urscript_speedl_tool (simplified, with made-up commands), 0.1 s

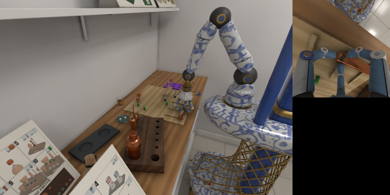R 248 599 883, -1 100 0, -40 0 -92, 33, tips 0 -23 131, 23 12 131, -22 11 131. Base. Camera 616, -1 49 87, 100 1 0

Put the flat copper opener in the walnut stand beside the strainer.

speedl(in_tool([0.000, 0.000, 0.000, 0.00, 0.00, 0.00]), a=5)
rq_move(198)
set_thumb([0.000, -0.009, 0.004])
set_index([0.000, 0.000, 0.000])
set_middle([0.000, 0.000, 0.000])
set_base([0.000, 0.000, 0.00])
